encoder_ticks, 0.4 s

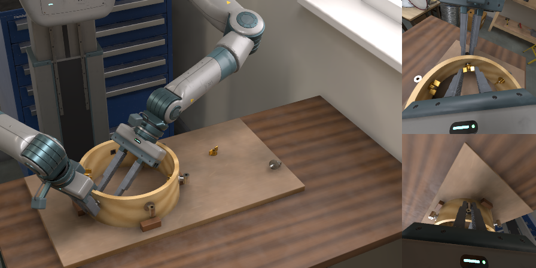R joints 64 19 -56 54 -99 96 85, 707 -131 79, -25 37 -90, -83 -56 0, 15. L joints 69 24 -91 89 78 -35 12, 672 -78 79, 22 -68 -70, -80 -54 27, 35. Torso joints 825. Camera 1919 -360 1152, -75 32 -58, 39 92 1
2773,2260,1413,2660,927,3143,3012,15,2828,2325,1018,3055,2932,1648,2180,35,825

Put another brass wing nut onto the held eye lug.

2772,2260,1413,2662,930,3145,3012,0,2828,2319,1019,3048,2935,1646,2176,0,825
